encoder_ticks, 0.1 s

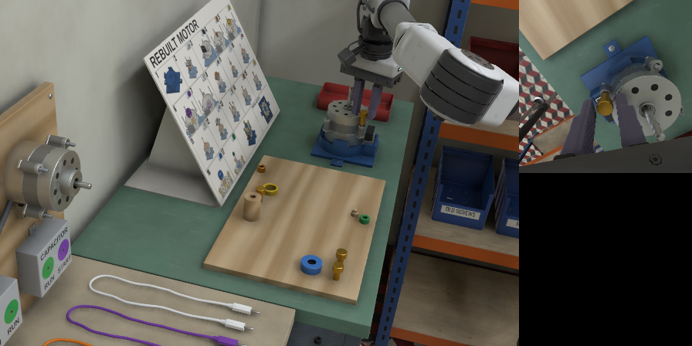R joints -49 108 80 124 69 88 37, 607 -106 115, 0 0 -100, 92 -40 0, 24. Torso joints 588. Camera 635 1193 737, 11 -84 -53, -98 -18 8
1488,3279,2954,3458,2837,3052,2473,24,588

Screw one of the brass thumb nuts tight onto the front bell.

1486,3286,2956,3457,2831,3047,2130,24,587
